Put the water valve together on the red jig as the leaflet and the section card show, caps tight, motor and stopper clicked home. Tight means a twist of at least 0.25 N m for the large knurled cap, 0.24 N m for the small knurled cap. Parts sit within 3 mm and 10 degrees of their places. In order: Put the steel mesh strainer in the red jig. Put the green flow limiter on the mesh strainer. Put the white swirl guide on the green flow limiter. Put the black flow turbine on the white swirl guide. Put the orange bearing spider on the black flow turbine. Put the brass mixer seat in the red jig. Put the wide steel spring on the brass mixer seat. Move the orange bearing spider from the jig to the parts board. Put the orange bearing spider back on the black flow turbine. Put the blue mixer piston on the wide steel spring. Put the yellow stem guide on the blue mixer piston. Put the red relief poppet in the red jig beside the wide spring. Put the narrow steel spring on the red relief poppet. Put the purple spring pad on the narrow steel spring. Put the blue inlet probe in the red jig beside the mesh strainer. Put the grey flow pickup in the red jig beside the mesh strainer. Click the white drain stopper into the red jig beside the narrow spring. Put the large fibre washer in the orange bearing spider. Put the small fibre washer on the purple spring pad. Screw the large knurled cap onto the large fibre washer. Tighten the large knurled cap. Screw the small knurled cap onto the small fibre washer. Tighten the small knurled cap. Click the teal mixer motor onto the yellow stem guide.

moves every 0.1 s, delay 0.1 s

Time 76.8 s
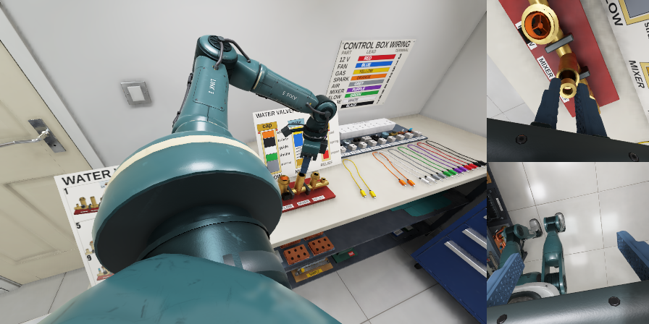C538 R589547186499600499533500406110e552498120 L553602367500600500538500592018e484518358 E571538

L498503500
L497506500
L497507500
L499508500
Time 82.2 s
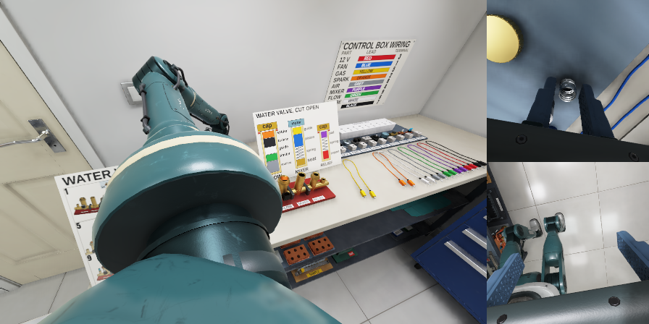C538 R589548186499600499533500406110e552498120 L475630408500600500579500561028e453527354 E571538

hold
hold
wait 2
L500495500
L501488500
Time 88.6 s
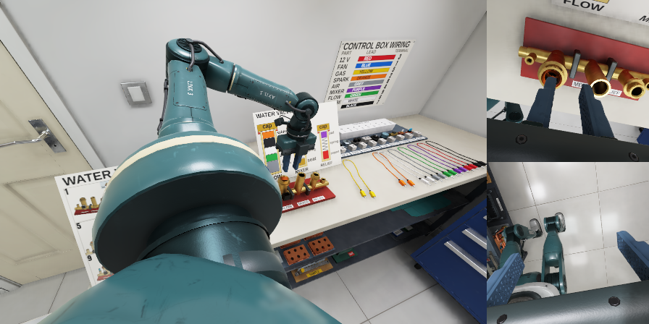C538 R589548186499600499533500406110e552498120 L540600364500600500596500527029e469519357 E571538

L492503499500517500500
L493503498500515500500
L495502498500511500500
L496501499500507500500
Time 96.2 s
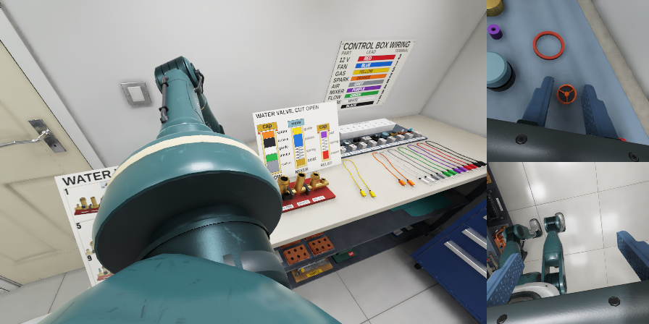C538 R589548186499600499533500406110e552498120 L437626415436574520531500595034e463527357 E571538

L500500500495501484500
L500499500495502483500
L501499499495502483500
L501499500494502483500
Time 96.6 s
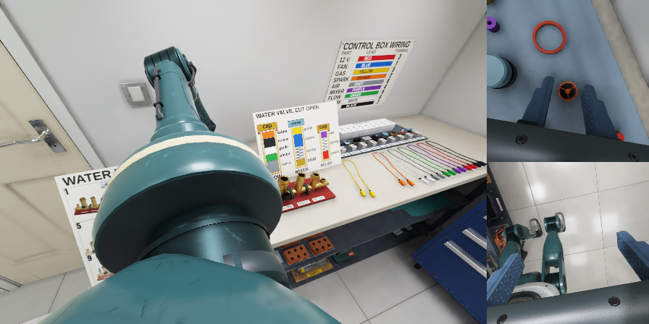C538 R589548186499600499533500406110e552498120 L437626414455588515533500594034e460522355 E571538

L501499500494502483500
L501499501494502483500
L501498501494502484500
L502499500494502485500
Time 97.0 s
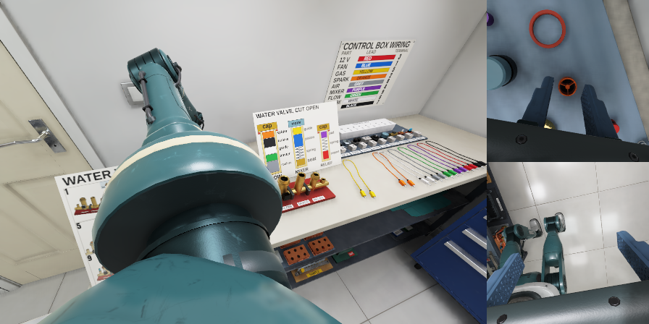C538 R589548186499600500533500406110e552498120 L437625415478597508535500594034e453523352 E571538

L502499500495502486500
L502499500495502488500
L501498501496502491500
L501499501498501495500
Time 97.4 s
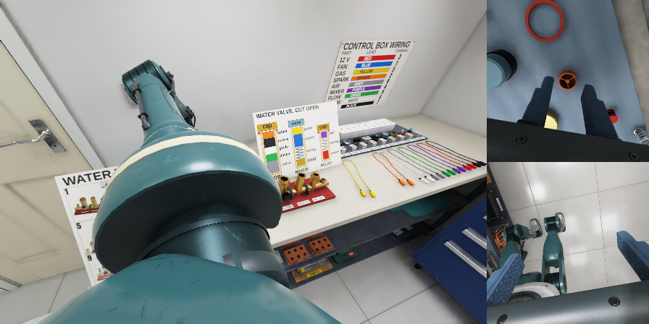C538 R589548186499600500533500406110e552498120 L438625415497600501538500593034e449528351 E571538

hold
hold
hold
L499506500
L498512499
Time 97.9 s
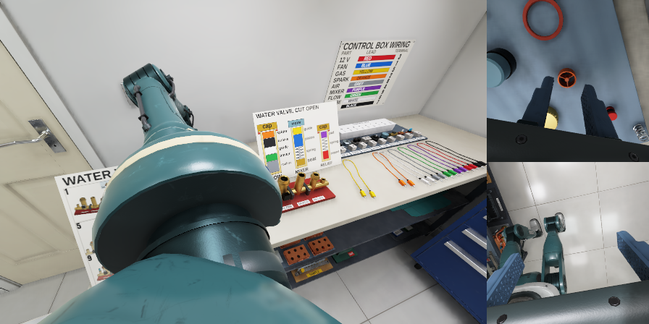C538 R589548186499600499533500406110e552498120 L438625415500600500538500592034e448530352 E571538

L499514500
L500511500
L500507500
L499504500
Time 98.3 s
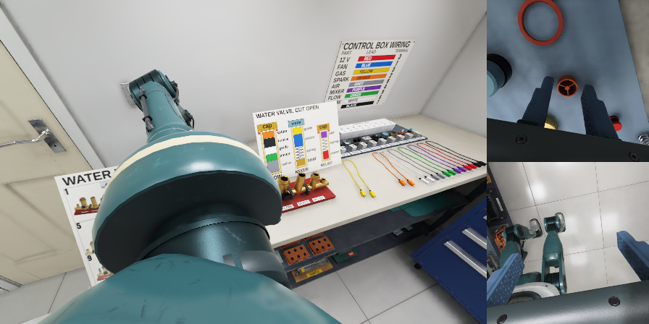C538 R589548186499600499533500406110e552498120 L438630414500600500538500592034e450533353 E571538

hold
hold
L500500500500500500480
hold
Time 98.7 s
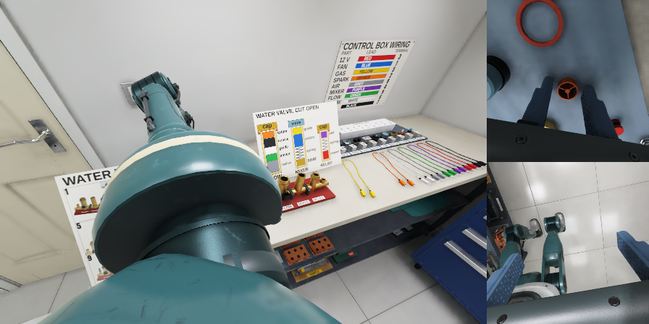C538 R589548186499600499533500406110e552498120 L437631415500600500538500592034e450534353 E571538

hold
hold
hold
hold
L500495500
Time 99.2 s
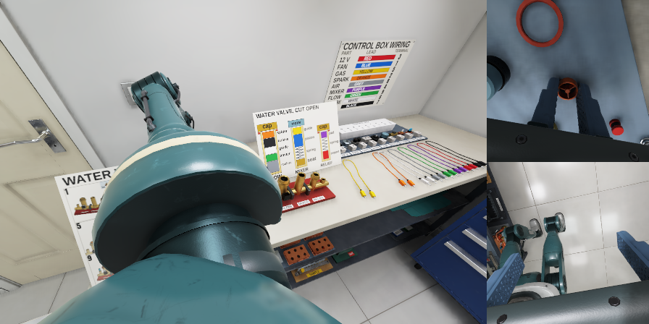C538 R589548186499600499533500406110e552498120 L437631415500600500538500592022e450534353 E571538

L503490499
L515485494500501500500
L529482489500502500500
L540481485500503500500
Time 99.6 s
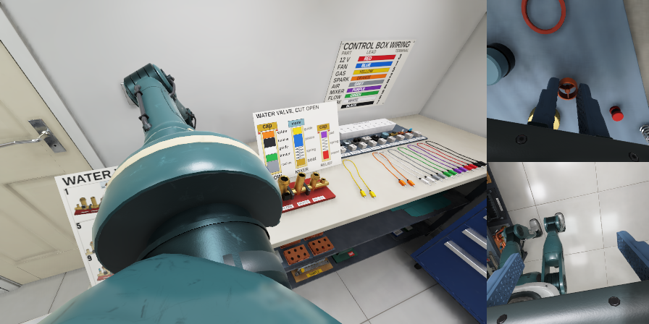C538 R589548186499600499533500406110e552498120 L442626413500600500539500592022e449530352 E571538

L545481481500504500500
L546482478500505500500
L545482477499505500500
L545484476499505499500
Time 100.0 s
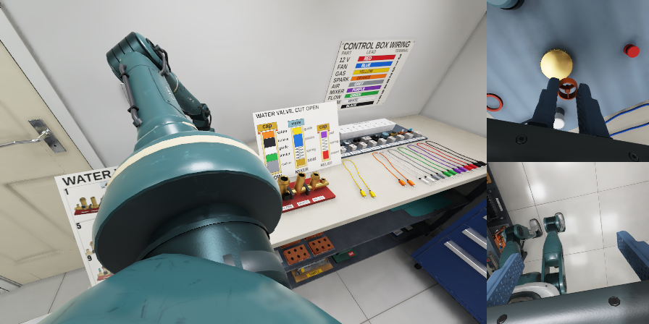C538 R589548186499600499533500406110e552498120 L460618405499600501545500589022e449517348 E571538

L545485475500505499500
L544485474500505500500
L543485474499505500500
L544486474499505500500
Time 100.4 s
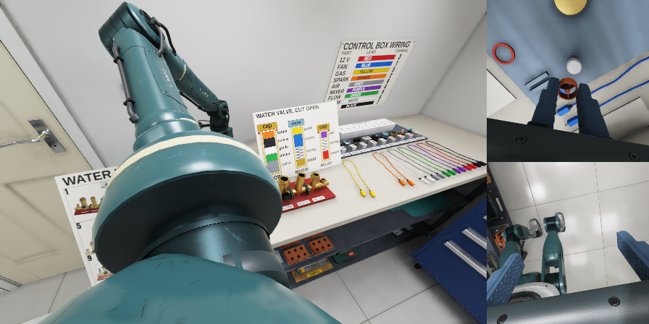C538 R589548186499600499533500406110e552498121 L479612394500600501551500586022e452508345 E571538

L544487474500505500500
L544488473500505500500
L543488473499505500500
L543489472499505500500
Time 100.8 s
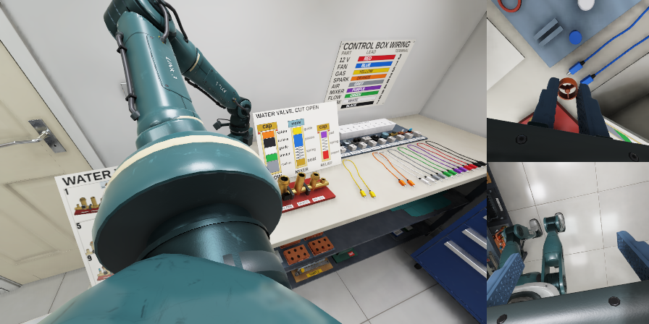C538 R589548186499600499533500406110e552498120 L498606383500600500557500582022e457502344 E571538

L543491473500505500500
L544492473500505500500
L544493473500505499500
L543495474500505499500
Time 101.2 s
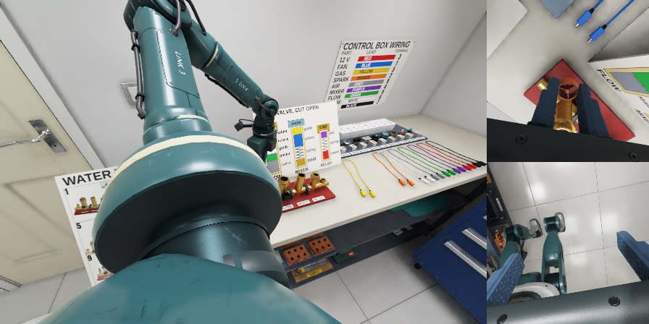C538 R589548186499600499533500406110e552498120 L517602372499600500563500578022e464499345 E571538

L540497476499504500500
L533500481499503500500
L525503487
L514502493500501499500
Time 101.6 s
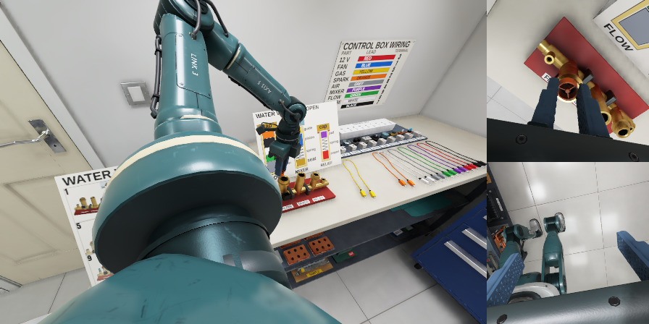C538 R588548186499600499533500406110e552498120 L533602362499600500567500574022e473501349 E571538

hold
hold
hold
L500505501
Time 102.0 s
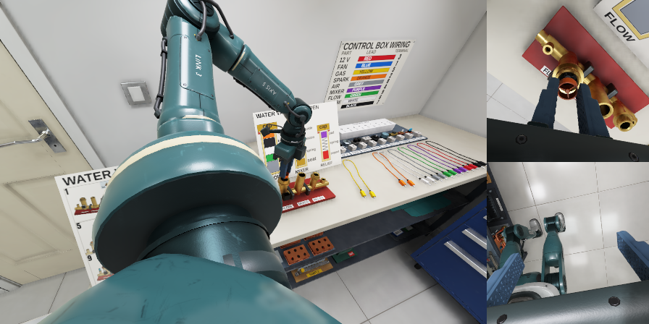C538 R589548186499600499533500406110e552498120 L536602361500600500567500574022e476502350 E571538

L500509501
L500511501
L500509500
L500506500
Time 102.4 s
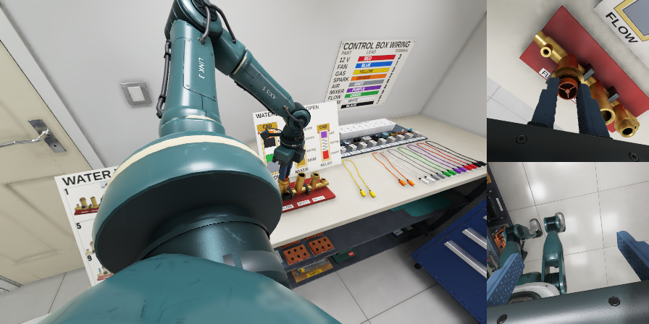C538 R589548186499600499533500406110e552498120 L535606362500600500567500574022e477503351 E571538

hold
hold
hold
L500500500500500500510
hold
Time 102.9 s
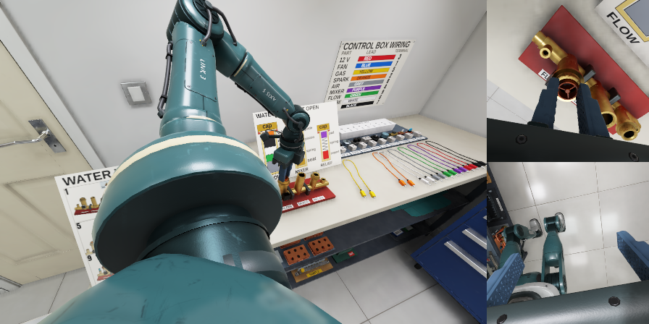C538 R589548186499600499533500406110e552498120 L535607362500600500567500574022e478504351 E571538

hold
hold
L500496500
L500491500
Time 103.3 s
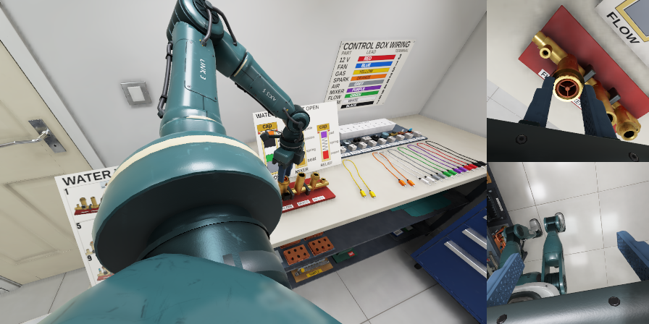C538 R589548186499600499533500406110e552498120 L535607361500600500567500574032e478504351 E571538

L495488505500504500500
L486489515500510500500
L477493522500515500500
L470496525500518500500
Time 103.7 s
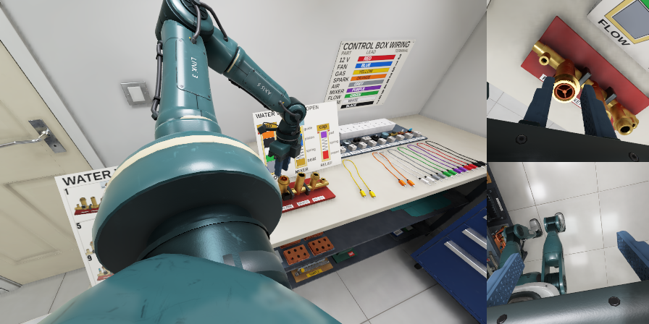C538 R589548186499600499533500406110e552498120 L532602366500600500574500567032e473503350 E571538

L467500524500519500497
L466503523500519500500
L466507521500520500500
L465509520500520500500
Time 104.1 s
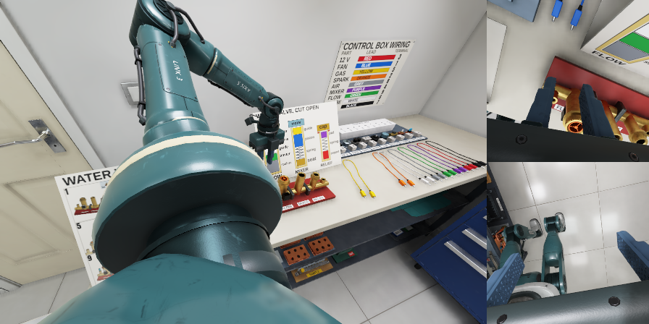C538 R589548186499600500533500406110e552498120 L517602376500600500590500544029e462505348 E571538

L465512518500520500500
L466515518501520500500
L467518517501519500500
L467520516501519500500
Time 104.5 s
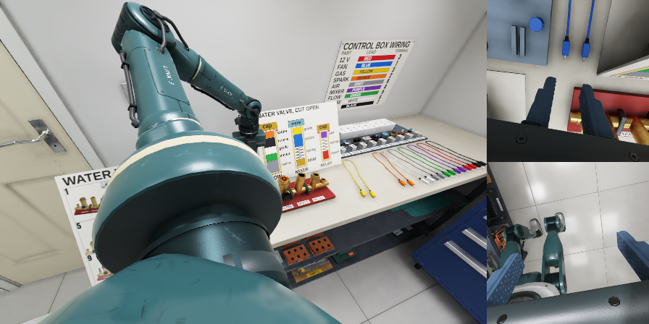C538 R589548186499600500533500406110e552498120 L503608383500600500599500516029e455507346 E571538

L470521515500519500500
L473523513500519500500
L478523511501516500500
L484521508501513500500
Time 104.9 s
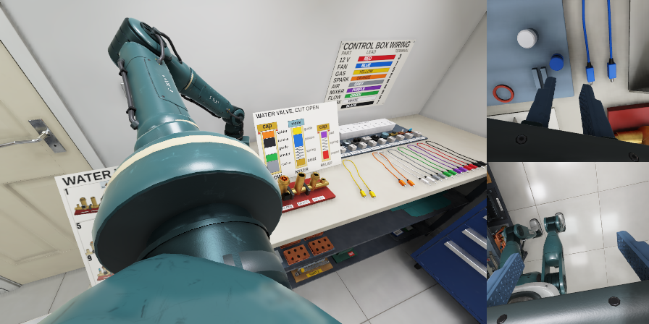C538 R589548186499600500533500406110e552498120 L490617389500600500599500489029e451512347 E571538

L491514505500508500500
L497506502
L500501500500501500500
L500500500
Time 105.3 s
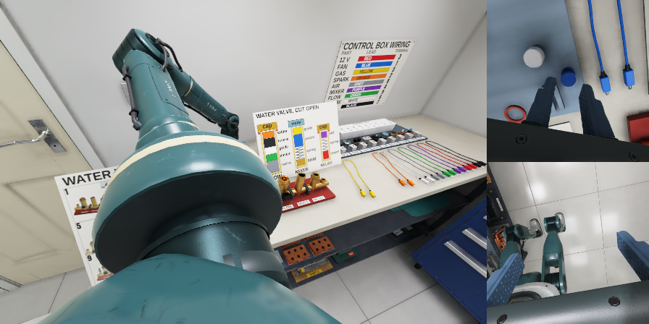C538 R589548186499600499533500406110e552498120 L487622391500600500598500479029e451516349 E571538

hold
hold
L501506501
L501513501
L500516500
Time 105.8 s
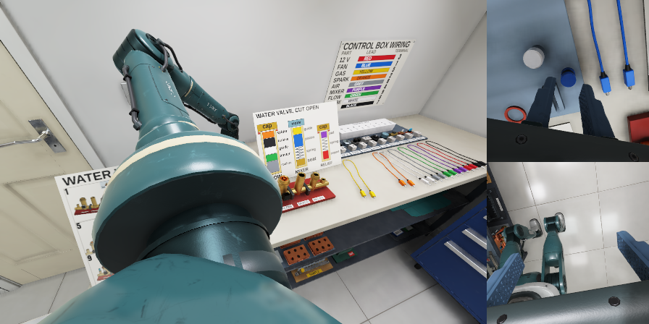C538 R589548186499600499533500406110e552498120 L487623391500600500598500478029e451517349 E571538

L499515500
L499510500
L500505500
hold
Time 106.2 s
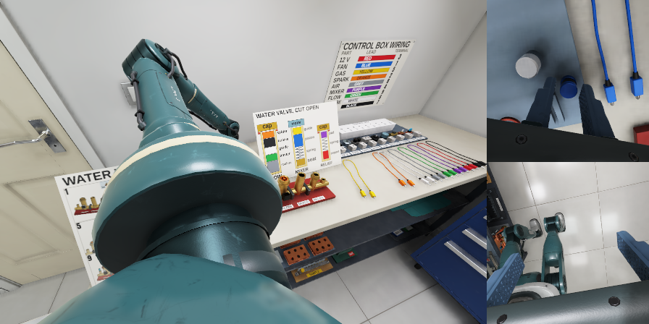C538 R589548186499600499533500406110e552498120 L487629391500600499598500479029e453520351 E571538

hold
L500500500501500500481
hold
hold
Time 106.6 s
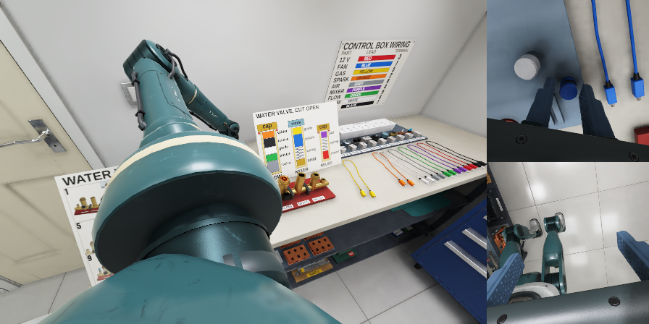C538 R589548186499600499533500406110e552498120 L487630391500600500598500478029e453520351 E571538

hold
hold
hold
hold
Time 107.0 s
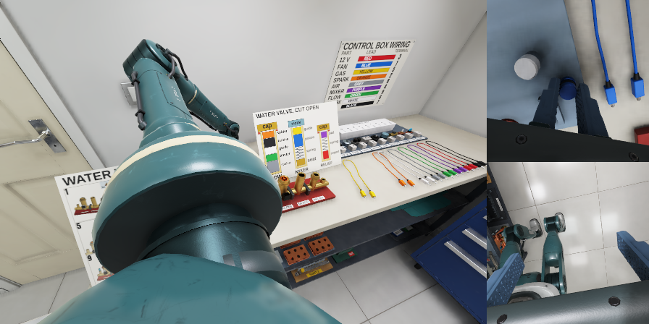C538 R589548186499600499533500406110e552498120 L487630391500600500598500478019e453520351 E571538

hold
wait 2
L500496500
L502490499499499500500
L510481494499495500500
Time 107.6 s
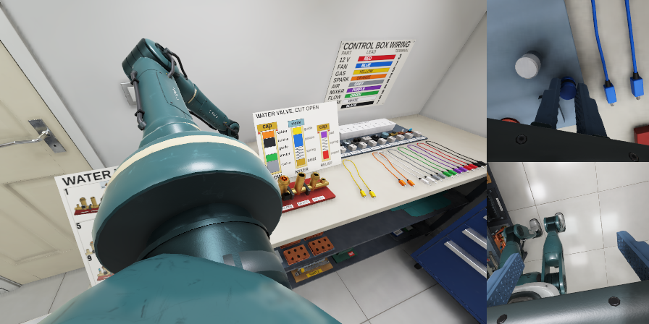C538 R589548186499600499533500406110e552498120 L487628391500600500598500479018e453520351 E571538

L520476487500490501500
L530474482500486501500
L536475480499484500500
L540476481499483500500
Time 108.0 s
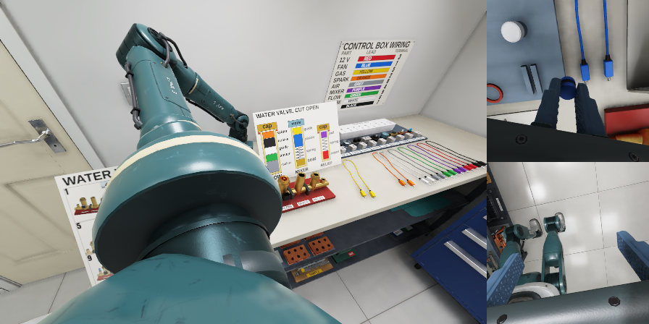C538 R589548186499600499533500406110e552498120 L497618386500600500600500495018e453514349 E571538

L541477482500484500500
L543478483500484500500
L544480484500484500500
L545482485500483500500
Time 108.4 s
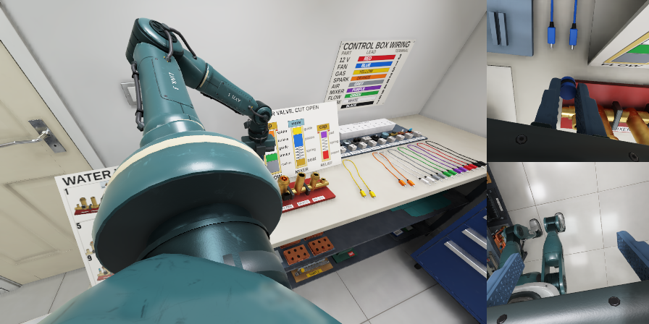C538 R589548186499600499533500406110e552498121 L515609378500600500598500519018e457512350 E571538

L545484487500483500500e517513512
L543486488500485500500e521519514
L542489488500486500500e521522514
L540491489500487500500e524517512
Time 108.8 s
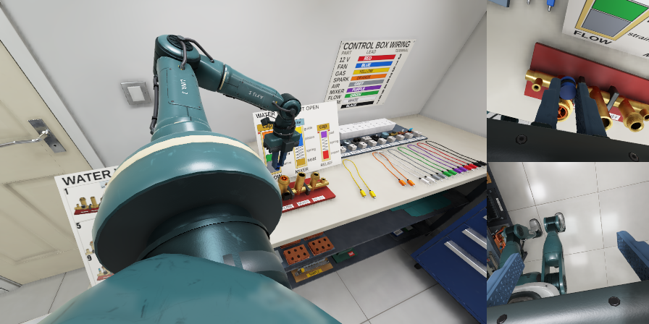C538 R589548186499600499533500406110e552498120 L533602372499600500591501541018e464518355 E571538

L537493490500487499500e531499506
L535496490500488499500e535485501
L531500490500491499500
L522503492500494499500
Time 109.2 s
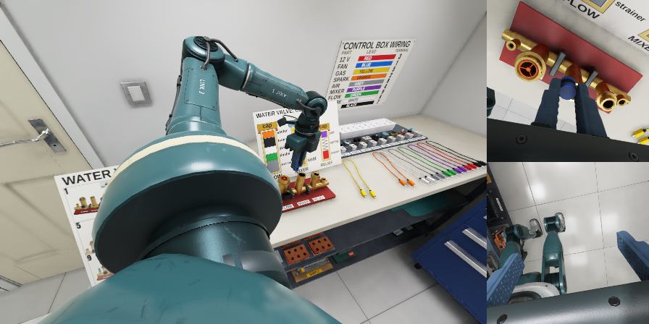C538 R589547186500600499533500406110e552498121 L548600368499600500582501557018e477519358 E571538

L511502496
hold
hold
hold
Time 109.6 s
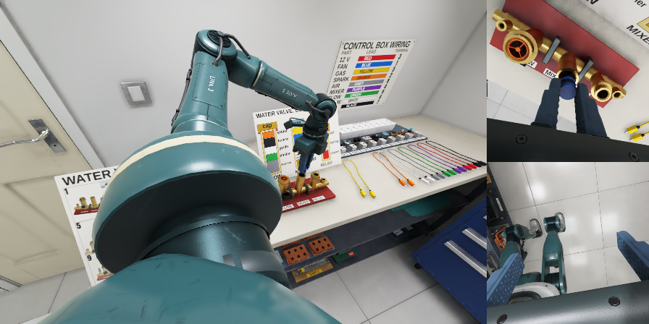C538 R589548186499600499533500406110e552498120 L553601367500600500580500560018e484516358 E571538

L500505500
L499510500
L499511501
L499510500
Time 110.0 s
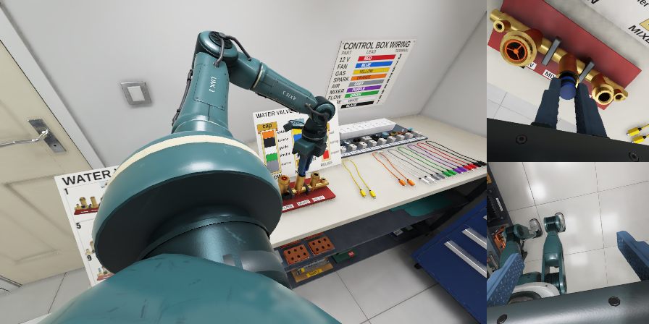C538 R589548186499600499533500406110e552498120 L552603367500600500580500560018e484516358 E571538

L500509500
L500508500
L500505500
L500502500
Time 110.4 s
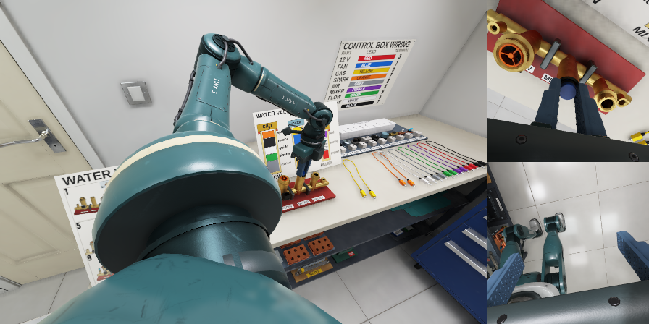C538 R589548186499600499533500406110e552498120 L552607367500600500580500560018e485518358 E571538

hold
hold
L500500500499500500510
hold
L500500500500500500500
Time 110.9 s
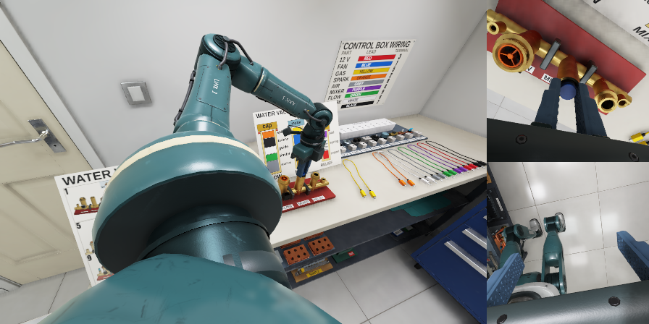C538 R589548186499600499533500406110e552498120 L552607367500600500580500560020e486518358 E571538

hold
L500497500
L500491500
L490489505
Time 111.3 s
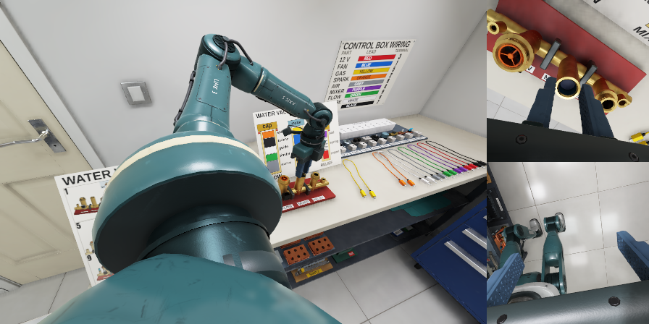C538 R589548186499600499533500406110e552498120 L552607367500600500580500560028e485518358 E571538

L473491513
L462495517500497500503e458512499
L459499516501493501500e465499494
L459500515501489501500e473485489
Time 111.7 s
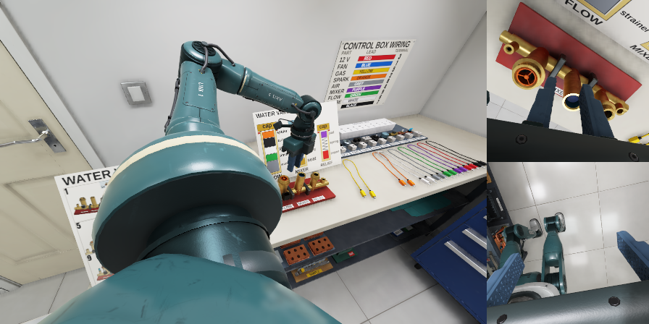C538 R589548186499600499533500406110e552498120 L543603371500600500579500561031e474521358 E571538

L454500515501485501500e476475484
L447500514501482502500
L443501513501480502500
L442503511501479502500
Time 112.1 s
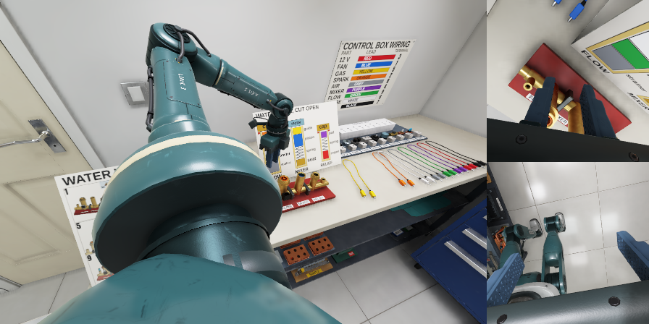C538 R589548186499600499533500406110e552498120 L523603377499600501565500576031e462512352 E571538

L442504508500480502500
L443505505500480502500
L443506503501480502500
L442507501501480502500
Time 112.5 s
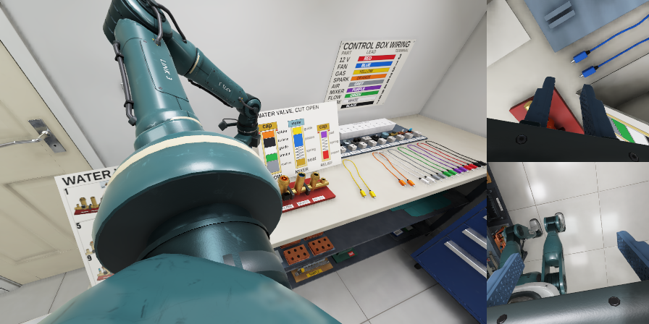C538 R589548186499600499533500406110e552498120 L499605381497600501540500592031e454503343 E571538

L443508499500481502500
L444508497500481502500
L443509495500480502500
L444509493500480502500
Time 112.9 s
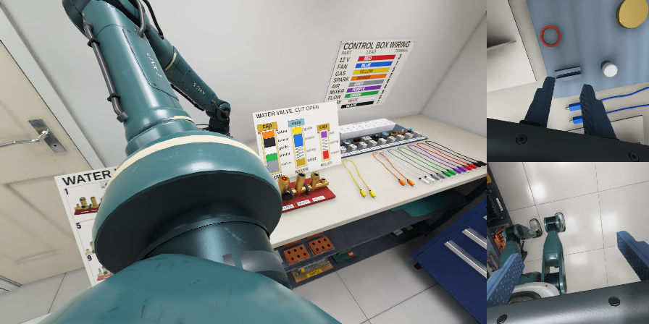C538 R589548186499600499533500406110e552498120 L474608380494600501513500599031e449498336 E571538

L445510491500481502500
L445511490500481502500
L445512489499480502500
L445512488499480502500
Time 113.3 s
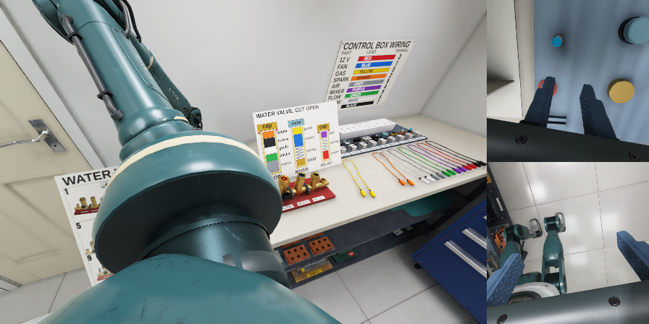C538 R589548186499600499533500406110e552498120 L450612377492600499484500599031e443498331 E571538

L445511486499481502500
L446511485500481502500
L446512485500480502500
L447512485499481501500
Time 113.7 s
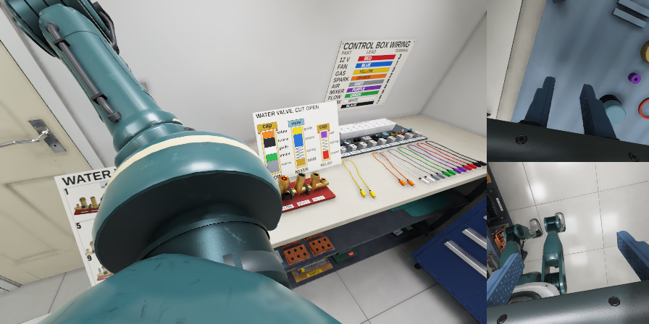C538 R589548186499600500533500406110e552498120 L426617371490599495456500590031e437502328 E571538

L448512485498481501500
L450511486499482502500
L458510489499486502500
L468508492499490501500
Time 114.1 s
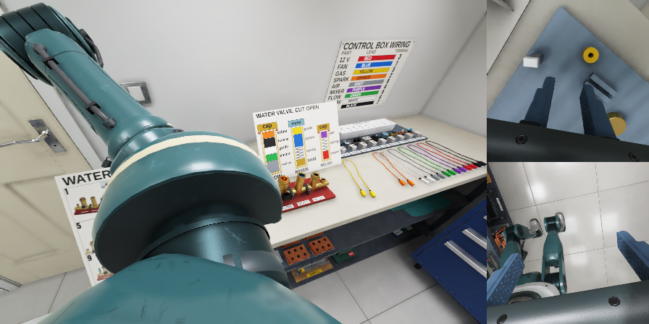C538 R589548186499600500533500406110e552498120 L404622364491599491433500574031e429509325 E571538

L481504496
hold
L499500500
L500500500
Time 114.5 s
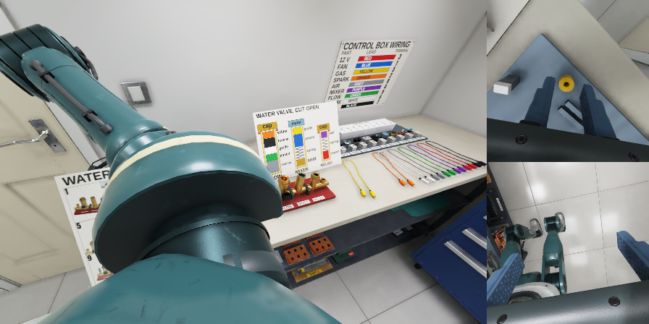C538 R589548186499600500533500406110e552498120 L395624362491599489426500568031e426514324 E571538

L500501500500499500500
L500505500
L500510500
L500513500
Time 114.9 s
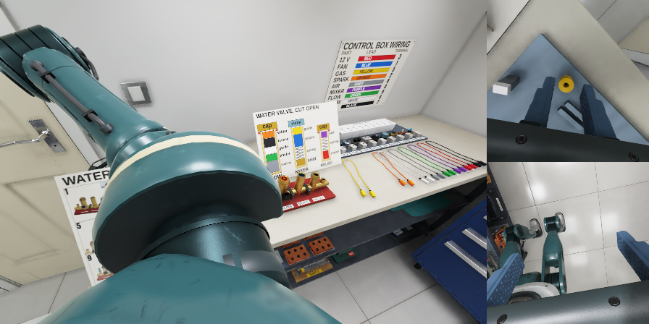C538 R589548186499600499533500406110e552498120 L395625362491599489426500567031e426515324 E571538

L501512500
L501509500
L500505500
hold
